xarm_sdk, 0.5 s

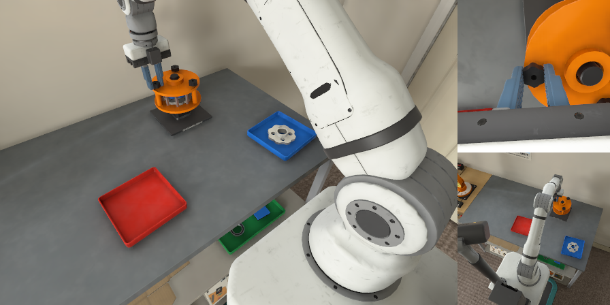R 705 51 151, 0 0 -100, 5 -100 0, 23. Base. Camera 43 282 541, 55 -43 -72, -61 -80 0
arm.set_servo_cartesian([705.1, 50.7, 150.6, 179.9, 0.0, 2.8])
arm.set_gripper_position(181)
base.move(0.0, 0.0, 0.0)

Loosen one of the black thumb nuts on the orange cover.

arm.set_servo_cartesian([705.7, 51.6, 151.3, 179.9, 0.0, 69.0])
arm.set_gripper_position(116)
base.move(0.1, 0.0, 0.0)
